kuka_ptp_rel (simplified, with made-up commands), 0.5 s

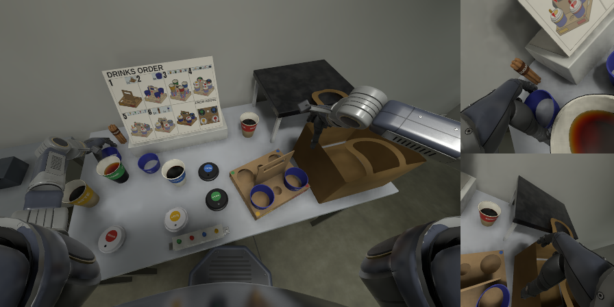R joints 66 91 -96 110 55 -65 65, 503 -280 261, 0 0 -100, 98 -21 0, 96, tips 15 -12 123, 23 106 124, 6 106 126, -10 40 66, -21 39 59. L joints 61 53 -53 34 68 -48 -47, 549 558 43, 0 0 -100, -100 1 0, 96, tips 15 12 123, 23 -106 124, 6 -106 125, -10 -40 66, -21 -39 60. Torso joints 671. Base. Head 0 56. Camera 105 1 720, 56 0 -83, 0 -100 0

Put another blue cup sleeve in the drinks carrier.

L: GRIP(89.5)
L: SET_thumb({thumb_x 0.1, thumb_y -6.2, thumb_z 1.4})
L: SET_index({index_x 1.1, index_y 9.8, index_z 0.7})
L: SET_middle({middle_x -0.1, middle_y 6.4, middle_z 0.0})
